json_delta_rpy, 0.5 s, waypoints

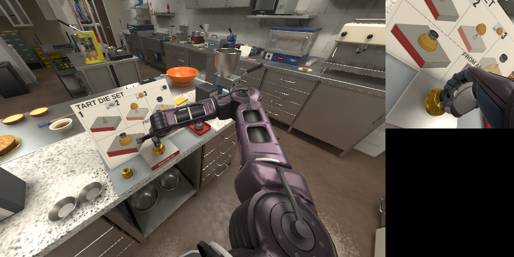R 521 -217 92, 0 0 -100, 98 -21 0, 22, tips 12 23 104, 21 57 105, 5 59 105, -8 33 49, -18 34 44. Base. Head -43 41. Camera 113 -60 531, 56 -51 -65, -68 -74 0

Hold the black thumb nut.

{"arm": {"position": {"x": 0.6, "y": -0.5, "z": -1.0}, "rotation": {"roll": -0.7, "pitch": -0.1, "yaw": -61.9}, "grip": 0.08, "thumb": {"thumb_x": 2.1, "thumb_y": 12.6, "thumb_z": -3.6}, "index": {"index_x": -1.4, "index_y": -7.2, "index_z": -1.6}, "middle": {"middle_x": -0.7, "middle_y": -8.2, "middle_z": -2.6}, "ring": {"ring_x": -0.6, "ring_y": 1.7, "ring_z": -1.4}, "little": {"little_x": -0.1, "little_y": 1.2, "little_z": -1.1}}, "base": {"forward": -0.1, "left": -0.2, "turn_left": 0.0}}
